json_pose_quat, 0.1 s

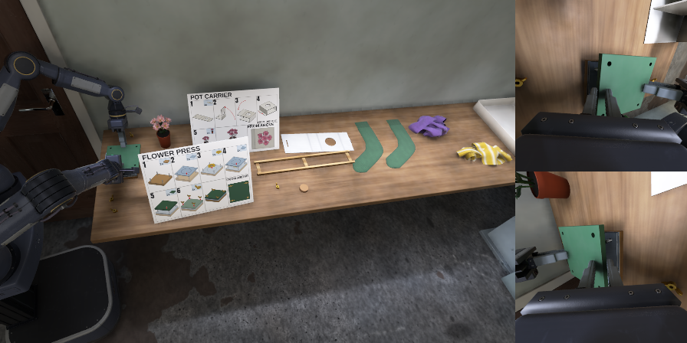R 484 167 82, 14 63 -76, -17 -74 -65, 21. L 515 300 83, -10 -47 -88, -19 -85 48, 15. Base. Camera 615 -766 1172, 30 53 -79, 92 -38 9
{"right": {"position": [0.484, 0.167, 0.082], "rotation": [0.345, -0.932, 0.107, -0.038], "gripper": 0.021}, "left": {"position": [0.515, 0.300, 0.083], "rotation": [0.248, 0.962, -0.108, -0.026], "gripper": 0.015}, "base": [0.000, 0.000, 0.000]}

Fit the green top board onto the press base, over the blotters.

{"right": {"position": [0.480, 0.172, 0.081], "rotation": [0.350, -0.930, 0.105, -0.038], "gripper": 0.018}, "left": {"position": [0.509, 0.296, 0.081], "rotation": [0.253, 0.961, -0.107, -0.029], "gripper": 0.013}}
